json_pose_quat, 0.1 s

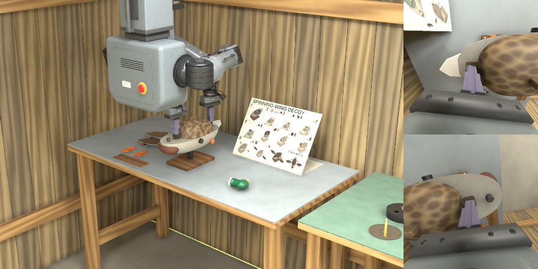R 265 118 987, 0 0 -100, -100 7 0, 0. L 511 116 987, 0 0 -100, -98 22 0, 0. Base. Camera -1675 -1798 1941, 70 63 -34, 67 -75 -1
{"right": {"position": [0.265, 0.118, 0.987], "rotation": [0.000, 0.683, -0.731, 0.001], "gripper": 0.000}, "left": {"position": [0.511, 0.116, 0.987], "rotation": [0.000, -0.624, 0.781, -0.001], "gripper": 0.000}, "base": [0.000, 0.000, 0.000]}

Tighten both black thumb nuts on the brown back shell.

{"right": {"position": [0.263, 0.119, 0.982], "rotation": [0.003, 0.482, -0.876, 0.001]}, "left": {"position": [0.511, 0.118, 0.983], "rotation": [0.000, -0.417, 0.909, -0.001]}}
